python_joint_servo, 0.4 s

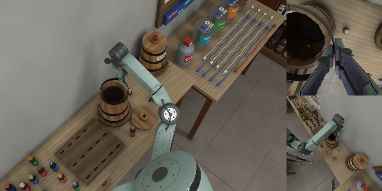R joints 42 122 -77 66 -69 112 -13, 776 -37 233, 5 -6 -100, 70 -71 8, 2. Torso joints 611. Base. Camera -23 193 1496, 46 -21 -86, -33 -94 6
arm.servo_j([0.734, 2.126, -1.343, 1.156, -1.197, 1.954, -0.230])
arm.gripper.move(0.002)
torso.move(0.611)
base.move(0.000, 0.000, 0.000)

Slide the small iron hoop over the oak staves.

arm.servo_j([0.717, 2.123, -1.344, 1.156, -1.199, 1.946, -0.232])
arm.gripper.move(0.000)
